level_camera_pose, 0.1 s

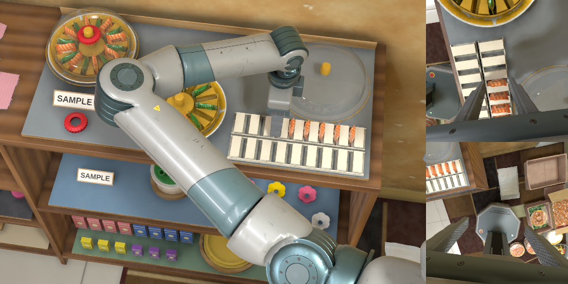R 427 1068 575, 0 100 0, 88 0 -47, 128. L 130 1340 852, 0 100 0, 15 0 99, 53. Base. Camera 2213, -1 86 51, 100 1 0
R607767394500600500588500453128 L532835463500600500515500599053 B500500500

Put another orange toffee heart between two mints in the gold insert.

L532836463500600500515500599053
